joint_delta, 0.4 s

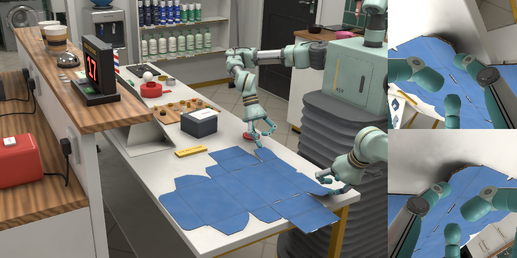R joints 74 57 -87 128 -111 70 137, 377 -140 826, 0 49 -87, -1 87 49, 16, tips 0 -11 152, 16 9 108, -16 10 108. L joints 40 62 -42 126 -118 95 115, 374 217 827, 1 -49 -87, -1 87 -49, 16, tips 0 10 152, 17 -9 108, -17 -10 108. Torso joints 285. Base. Camera 1259 971 1531, -43 -80 -42, -88 47 0

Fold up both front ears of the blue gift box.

R568372485512438584635496t500515492i500500500m500500500 L624392421544397625613498t500482491i500500501m500500500 T499 B500500500
